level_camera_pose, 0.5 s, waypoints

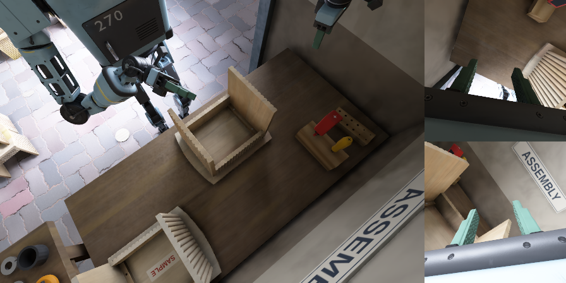R -111 579 364, 85 3 -52, -21 -89 -40, 58. L 310 536 528, 9 100 -1, -63 5 -78, 58. Base. Camera 880, -6 94 33, 100 6 0
R472645341585503448479411460058 L578634382509600499437505422058 B500500500

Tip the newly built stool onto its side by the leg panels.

R469651347578511438511401496058 L541650386541591491469505405058
